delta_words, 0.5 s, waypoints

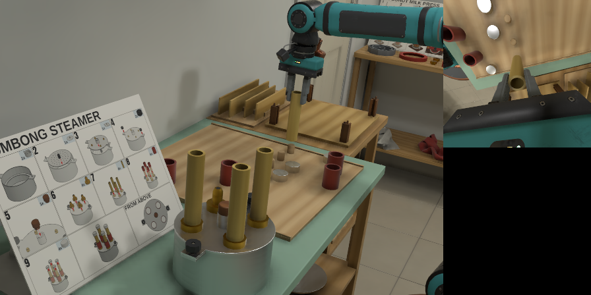R 245 517 1613, 0 100 0, -85 0 53, 30. Camera 1514, 3 39 92, 100 -7 0

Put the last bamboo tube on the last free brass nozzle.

R left 74 up 56 near 186 ccw 1 close 30
